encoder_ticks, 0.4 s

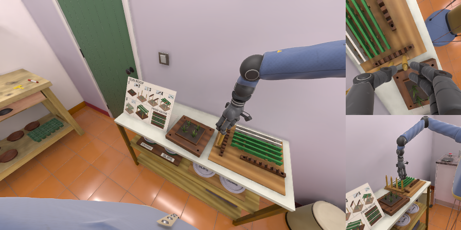R joints 111 21 -116 113 -66 11 32, 673 -20 184, -1 0 -100, -85 53 0, 29, tips 0 -27 177, 15 25 178, -15 25 178. Torso joints 748. Base. Camera 130 33 746, 63 33 -70, 46 -89 0
3308,2286,727,3330,1296,2174,2408,29,0,-27,177,15,25,178,-15,25,178,748,0,0,2048

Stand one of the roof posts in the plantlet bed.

3273,2279,703,3321,1320,2133,2405,21,0,-22,177,15,22,178,-15,22,178,748,0,0,2048
